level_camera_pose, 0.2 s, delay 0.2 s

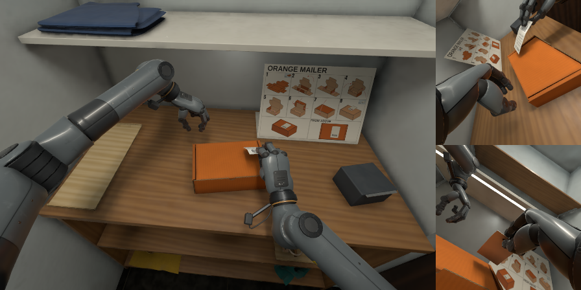R 127 428 386, -9 38 92, -3 -93 37, 0, tips 17 39 123, 24 52 125, 6 51 124, -13 42 57. L -82 453 528, 1 100 0, -99 1 -14, 25, tips 16 -26 123, 25 -68 125, 6 -67 125, -13 -40 67. Base. Head 0 46. Camera 596, 0 72 70, 100 0 0
R532607346491538592497407537000t500500500i500500500m500500500r500500500 L480613382501600500401501486025t500500500i500500500m500500500r500500500 B500500500 E500500

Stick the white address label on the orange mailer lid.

R514607351492538592497407538000t501507498i500495498m500496498 Lr500501500
